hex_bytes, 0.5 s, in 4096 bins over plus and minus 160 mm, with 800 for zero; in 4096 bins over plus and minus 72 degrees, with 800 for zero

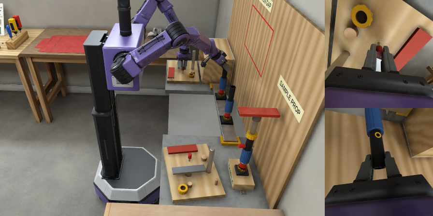R 391 767 1427, 62 75 25, -38 0 92, 30. L 164 935 1729, 0 100 0, -97 0 -23, 16. Base. Camera 1808, 1 60 80, 100 -1 0

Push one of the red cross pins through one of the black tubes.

800800800800800800FFFAB67A84EF8967CD97BFFF800800800
